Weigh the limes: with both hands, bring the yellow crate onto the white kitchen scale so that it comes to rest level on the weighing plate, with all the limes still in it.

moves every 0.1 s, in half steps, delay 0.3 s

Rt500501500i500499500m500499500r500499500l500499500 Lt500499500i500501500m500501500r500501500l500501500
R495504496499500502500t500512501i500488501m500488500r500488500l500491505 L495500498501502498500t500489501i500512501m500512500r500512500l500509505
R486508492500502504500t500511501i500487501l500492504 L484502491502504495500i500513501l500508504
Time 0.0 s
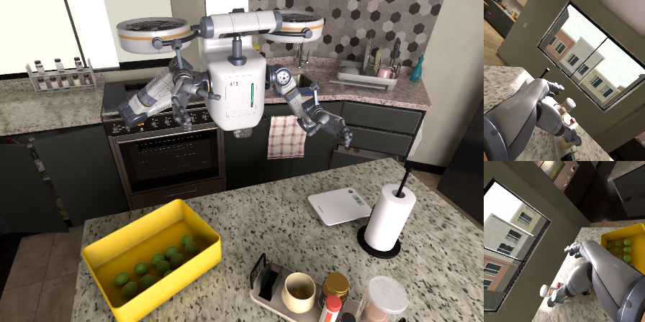C536 R469593436578516440438523425096t515488623i521606624m504606625r487607622l472604602e398626490 L568629462461512409409511540096t515512623i521394624m504394625r487393622l472396602e574673565

R470518480501506512500t500515501i500487501m500488500r500489500 L464504482506506487500t500485501i500513501m500512500r500512500
R451530467503508519500t500513500i500488500m500488500r500489500l501490504 L445508471510510478500t500487500i500512500m500512500r500512500l501510504
R435540455503510523500t500513500i500489500m500488500r500488500l500487502 L428510461512514473500t500487500i500512500m500512500r500512500l500513502
R424546449504512526500t500512500i500490500m500488500r500488500l500487501 L416510453513518466500t500488500i500510500m500512500r500512500l500513501
R419550446505514528500t500510500i500490500m500488500r500488500l500490500 L410512451514520465500t500490500i500509500m500511500r500511500l500510500e505480425
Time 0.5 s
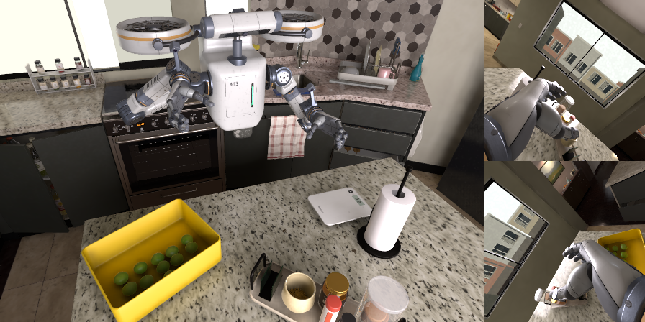C536 R466595434576520439436520426078t515500624i521592625m504595625r488595622l472595607e396625493 L564630460459516410411515543079t515500624i521408625m504406625r487405622l472405607e575673563

R419552446507514529500t500508500i500496500m500498500r500494500l500498499 L408512450512522464500t500491500i500504500m500502500r500506500l500502499
R421550447507512527500t500502500i500496500m500495500r500495500l500498500 L409512453510522463500t500498500i500504500m500505500r500505500l500502500
R420550444508510526500t500502500i500496500 L409512453510522463500t500499500i500503500m500502500r500502500
R418550443508510526500t501514497i500490498m500493499 L407512449509524460500t501487498i500510499m500507499
R420550444508512526500t500501500i500498500m500499500 L408514450506526461500t500499500i500502500m500501500e481464426
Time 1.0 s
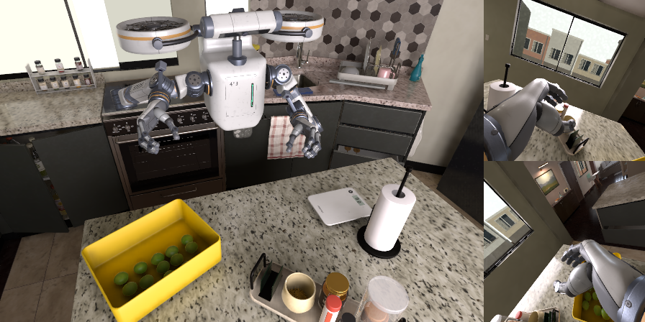C536 R443610418560542432424504435044t515518624i521577626m504578625r488577622l473579609e387619506 L539634446454542422430536561045t515482624i521423626m504421625r488423622l473421609e575669544

R420552444508512526500t500498500i500503500 L406514451506528461500i500498500e479458429
R422552443509510524500i500505501 L408514452505530459500
R422550443509510524500 L408512452504530458500
R425548447510508522500 L411512454501532459500
R430544451509508519500 L417512456498534460500t500501500
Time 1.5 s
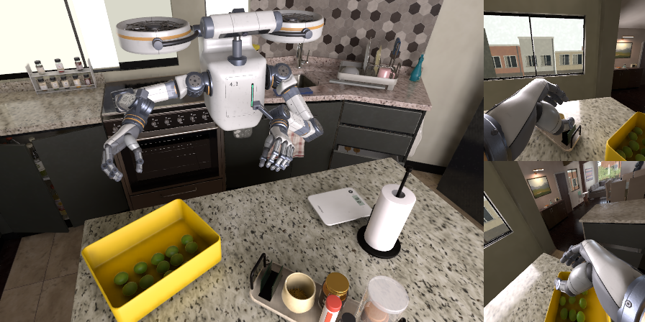C536 R420624403541560431419490443038t515521624i521574625m504575625r488576622l473578609e387621506 L513639433457565437463551578039t515479624i521426626m504425625r488424622l473422609e569661523

R435540453509508519500 L421512460497534459500
R441536456509508519500 L427510463496534461500
R448534459508506517500 L434510466495536463500
R455530464507506514500 L442508472492536464500e473440468
R461524469506506511500 L451506478490536465500
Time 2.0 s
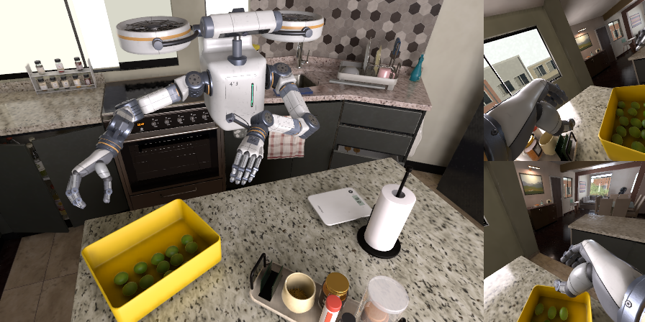C536 R399638389523573435418479447041t515519624i521575626m504575625r488576622l473578609e393628498 L491643422469580448511557581042t515481624i521425626m504425625r488424622l473422609e559647507

R468518474506506511500 L460506482489538466500
R476514480506504511500 L467506485489538466500
R484512486505504509500 L477502488487534470500e487444490
R491506491504504506500 L487500494488528477500e496448494
R495502496 L496500498491520485500e501466498
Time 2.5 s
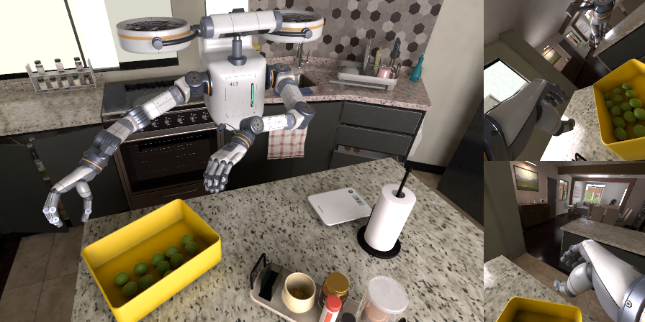C536 R387645381510579440418473449041t515519624i521575626m504575625r488576622l473578609e401631490 L477646415481585450556551565042t515481624i521425626m504425625r488424622l473422609e551631499

L498500499495514491500
L500500500498508495500e502484501
R500500500502500501500
hold
hold
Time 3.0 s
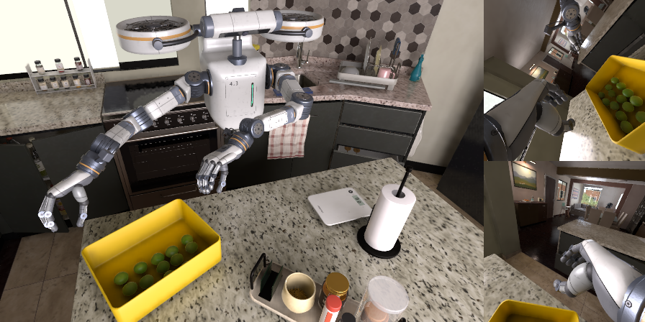C536 R385647379506581442418471450041t515519624i521575626m504575625r488576622l473578609e404631487 L475646413485583446576544547042t515481624i521425626m504425625r488424622l473422609e549620497

hold
R500504500 L500506500
R500514500e499514502 L500514500e500516500
R500526500e499528502 L500526500e500530500
R500538500e499540502 L500538500e500540500
R498546499e499544502 L500546500e500544500
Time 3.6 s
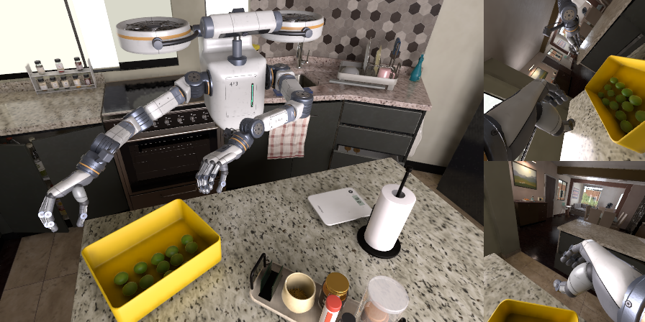C536 R385647379506582443419471450041t515519624i521575626m504575625r488576622l473578609e404631486 L475646413485583446577544547042t515481624i521425626m504425625r488424622l473422609e549619497

R500556500e499550502 L500556500e500550500
R500554500e499550502 L501554498e500552500
R500544500e499546502 L501546498e500546500
R500542500e500544500 L500544500e500544500
R500542500e500544500 L499542502e500544500
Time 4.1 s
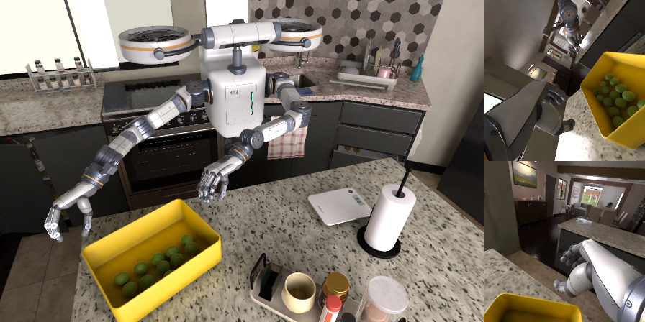C536 R385658379506582443419471450041t515519624i521575626m504575625r488576622l473578609e404642487 L475657414485583446577544547042t515481624i521425626m504425625r488424622l473422609e549630497

R500544500e500544500 L500542500e500544500
R500542500e500544500 L500544500e500544500
R500544500e500546500 L500546500e500544500
R500546500e500546500 L500546500e500546500
R500544500e500544500 L500542500e500544500
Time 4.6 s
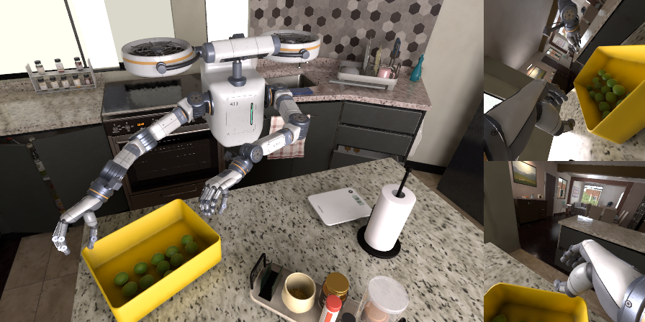C536 R385671379506582443419471450041t515519624i521575626m504575625r488576622l473578609e404654487 L475670413485583446577544547042t515481624i521425626m504425625r488424622l473422609e549643497

R500536500e500540500 L500536500e500538500
R500524500e500534500 L500524500e500530500
R500510500 L500510500
hold
hold
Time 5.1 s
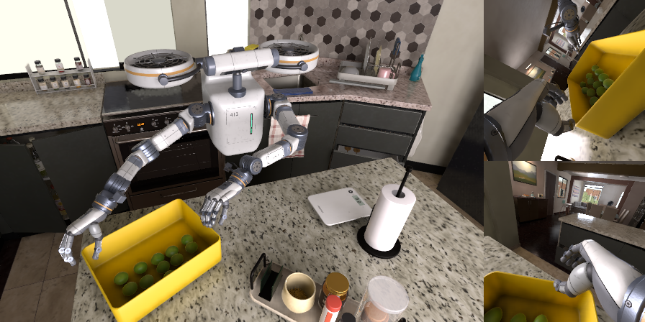C536 R385682379506582443419471450041t515519624i521575626m504575625r488576622l473578609e404666486 L475681413485583446577544547042t515481624i521425626m504425625r488424622l473422609e549655497

hold
hold
R502512501t500504500i500496500m500496500r500496500l500497500 L496510505t500496500i500504500m500504500r500504500l500503500
R505522502t500505500i500497500m500498500r500493500l500493500 L493522510t500495500i500503500m500501500r500506500l500506500
R505536502497500501500t501516497i500491498m500496499 L492536512500498500500t501484497i500508499m500504499r500506500l500506500
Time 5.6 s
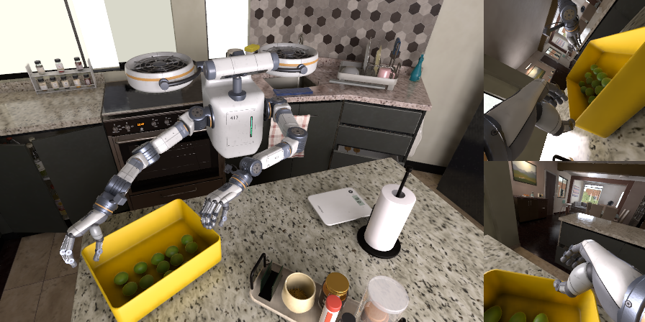C536 R385684379506582443419471450041t515519624i521575626m504575625r488576622l473578609e404668486 L475683413485583446577544547042t515481624i521425626m504425625r488424622l473422609e549656497

R504546502497498501500t500504500i500494500m500495500r500495500 L493546510t500496500i500506500m500505500r500505500l500505500
R502548501t500502501r500495500l500495500 L496548505t500497500r500505500l500505500
R502542501t499504502i500493501m500491501r500495500l500495500 L497542501t499495501i500509500m500509500r500505500l500505500
R502528501t500502501i500495500m500495500r500494500l500495500 L499528502t500498501i500505500m500505500r500505500l500505500
R500518500t500505500i500494500m500494500r500494500l500495500 L499516502t500497500i500506500m500505500r500505500l500505500
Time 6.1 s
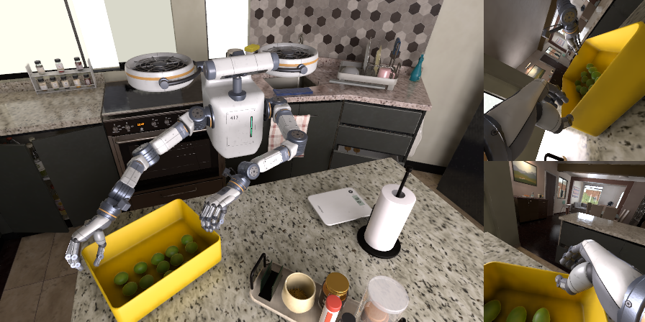C536 R386690380506581442419470450027t516528623i521569625m504572625r488569622l473571609e403671488 L474689415486583446576544548028t515472623i521430625m504428625r488430622l472428609e549661497

Rt500505498i500497499m500498499r500496500l500495500 L500508500t500497500m500505500r500505500l500505500
Rt501513496i500493498m500496499l500499500 Lt501492498i500504499m500502499
Rt502520493i499490497m500494498l500499500 Lt500497500i500501500m500503500
Ri499491497m500495498r500496500l500498500 Lt500494498i500505499m500502499r500506500l500506500
Rt502520491i499488495m500494497 L500500500t500496499
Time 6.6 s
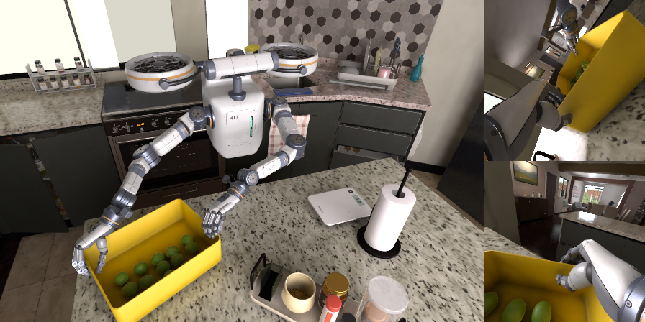C536 R386698380506581442419470450014t515532624i521560625m504562625r488560622l473564609e403673489 L473697416486583446576544548015t515469624i521439626m504437625r488438622l472436609e549665498

R500502500t503524488i500485493m500495497l500497499 Lt500495499r500505500
Rt503525487i500484493m500494497r501494498l500497499 Lm500501500r500502499
Rt503524488m501494498 Lt501494498i500502499r500502499l500501500
Rt503524488i498484493 Lt501492498i500504499m500502500r500503499l500501500
Lt501491497m500502500r500502499l500502500
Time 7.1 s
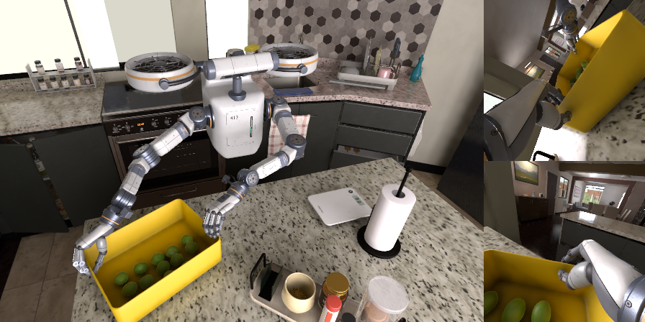C536 R386698380506581442420470449000t516542622i520556624m504558624r487558622l473564609e403673489 L473697416486583446576544548007t515464624i521444625m504441624r487444622l472443609e549665498

Lt501491497i499505499r501503499
Lt501489496i499506498m500502499
R500500500 L500498500t501488496m500502499
R502492501 L502490501t501487495i500507497m500502499
R505482504 L504480506t501486495
R514466517499500497500 L513464519t501485494i500508497
R527452532 L526454536501498498500t502484494m500502499r500503498
R543448550502498496500 L543448555502496496500t502482493i499509497r500504498l500501500
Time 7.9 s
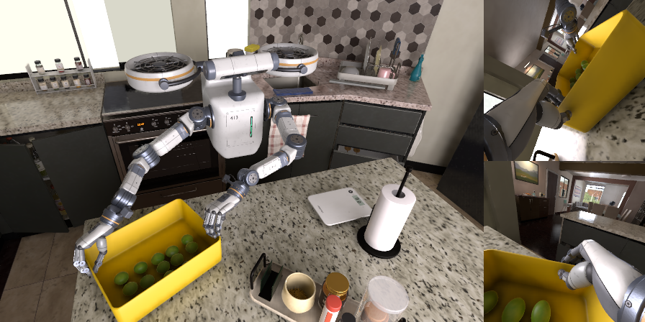C536 R387698380506582443420470449000t516542622i520556624m505557624r488557622l473562609e403673489 L474697416486584447576543548003t515463623i521446625m504444624r488444622l472446609e549665498

R558454566504496495500 L557452569503496497500t502482493m500503499e580476527
R568460572504494495500 L567462576504496495500t502481492i499510496r500503499e583476535
R573466572505494494500e472476533 L570468578504494495500t502479492i499511496m500504499e580476542
R574474569505494494500t504526487i500482492m500493497r500494497 L573474577505494494500t502478491i499511495r501504498
R578478566505494494500 L576478574507496494500t502477490i499512495
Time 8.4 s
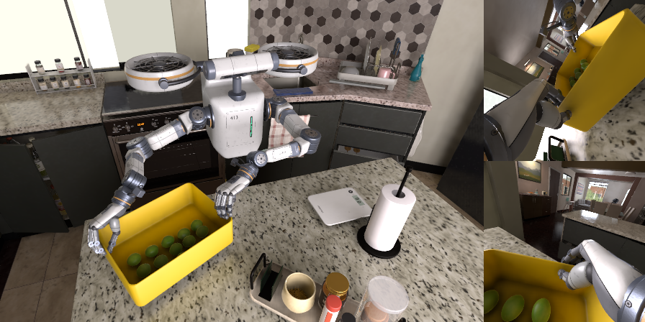C536 R398687392510583445420474446000t515542622i520556624m505557624r488557622l473562609e395668496 L484686429489585448576541551002t515462623i521446625m504445624r487444622l472446609e563660501

R582478566505494494500 L580480571507496494500t502476489i499513494m501505498r501505498l501501500
R587480565507492494500t502527486i494484493m500494498r500496498 L583482570505494494500t503475489i499514495r500504498
R588482559507492494500 L582484565505494494500t503473488i499514494
R592486554506492492500 L586486563507494494500t503472487m500505498
R592488550505492494500t504527486i499482492m500493497 L588488557507494494500t503471486i500516493m500506497l500501500e551478587
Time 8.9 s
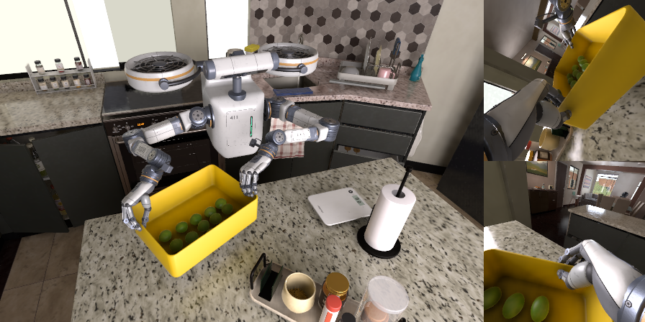C536 R420681411518584449422481440000t517541622i527555624m505556624r487556621l473561608e390663503 L505680450496588452575534556001t515462623i520447625m504446624r488445622l472447609e584655515

R595490547505492494500 L592490554508494493500t504470486m500507497r501505498
R595490543507492494500e548522447 L594490549508494493500t504469485i502517492
R599492538508492493500e551504444 L598492546507494494500
R601494534507492494500e554490443 L598494542507494494500t505467484i503518492
R601496530507492494500e560480444 L598496535505494494500
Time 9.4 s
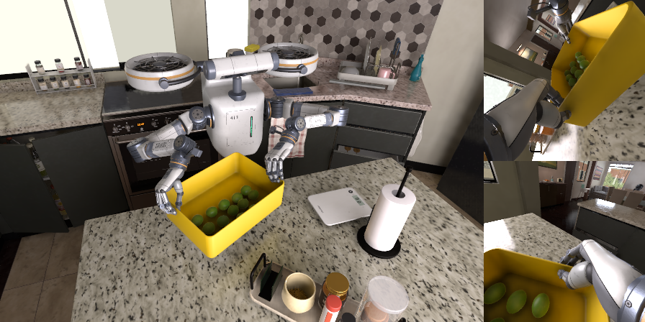C536 R445679425526586456426489434000t516541622i524555625m504556624r487556621l473561608e396669495 L530678466504590457574526562000t514462624i517447625m504446624r487445621l473448609e599651537

R602498526506492492500e561472448 L601496530505496494500
R605498521506492492500e566468451 L602498526507496494500
R605498516507492494500e573462454 L604498523507494494500
R604500512507492494500t503529485i496481491r501497499e574458461 L602500517507494494500
R606502508506492492500e571454468 L604502514505494494500
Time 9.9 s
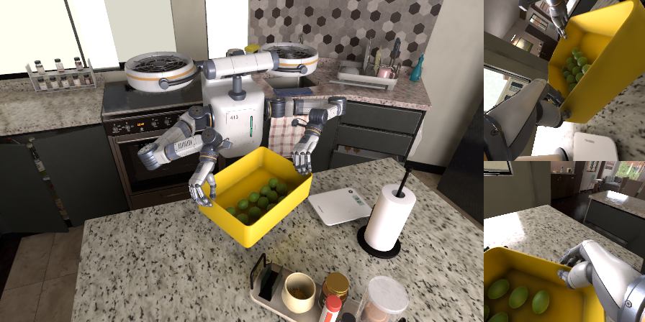C536 R474679433534586463430497428000t516541622i524555625m504556624r487556621l473561608e411666480 L557677476511592463572518567000t515461624i520448625m504446624r487446621l473448609e604651563

R608504504506492492500e575452474 L606504508505494494500e497504516
R604504498505492494500t506529485i503482492e576452482 L606506504507494494500e499498508
R604506494505492494500e580464488 L603508500505494494500
R603510491505492494500e582482493 L603510496505494494500
R600512488505494494500 L602514493507494494500
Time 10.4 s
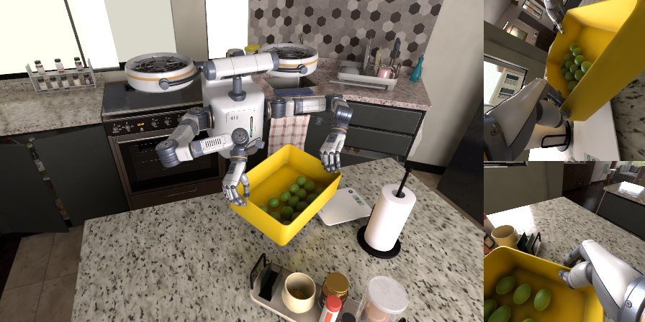C536 R503680435541587471436505424000t513541623i516555624m504556624r488555621l473561608e432655470 L585679481518594470569510572000t515461624i520448625m504446624r487446621l473448609e603653574

R595514484505494494500 L594516490505494494500
R584518483505494494500 L584518489503496493500
R565522487504496495500r500499500 L565520492502496495500
R546522490503496497500 L547520493t503467483i500517492r500503499
R526516492 L527518494502498496500
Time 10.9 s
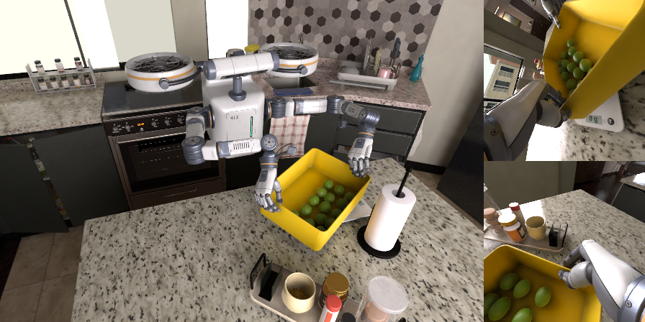C536 R531684432547586478441512420000t514541623i517555624m504555624r488555621l473561608e455650468 L612683479524594476566503575000t515461624i520448625m504446624r487446621l473448609e604653570

R511512496 L512514499
R501506498 L504506502i502518491r501504499
Rt507530484i503481492m500495498
R497496501
Li499516492r500505498
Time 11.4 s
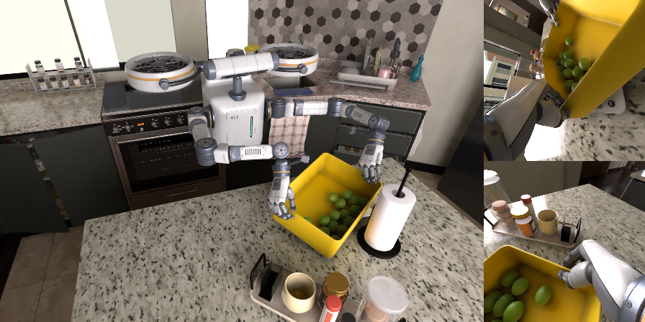C536 R541690430548586481443514419000t514541623i517555624m504555624r488555621l473561608e465653470 L622688478526594478565500576000t514461624i517448625m504446624r487445622l473448609e604654565

hold
hold
R497494501 Lt502467482i496514493
L499494502
hold
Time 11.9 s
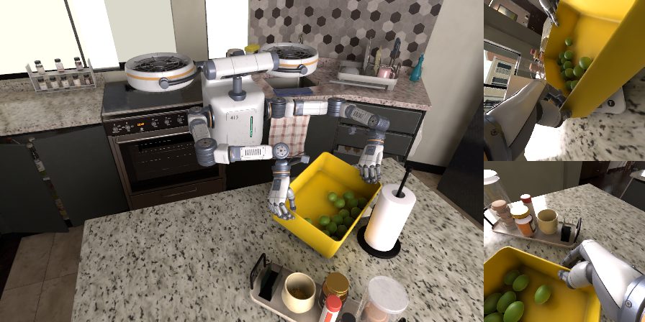C536 R541690430548586481443514419000t515540623i518555625m504555624r488555621l473561608e465653470 L622689478526594478565500576000t516461624i524448625m505446624r487446622l473448609e604654565

R497496501t506531483i501481491m501496499r500501501 Lt503468483i500518492m500507496
hold
hold
R497496503497500497500t504531483i499482491r500496498 L497496501495500498500
R497496503492500494500 L497498501491500496500t502468483i498517492
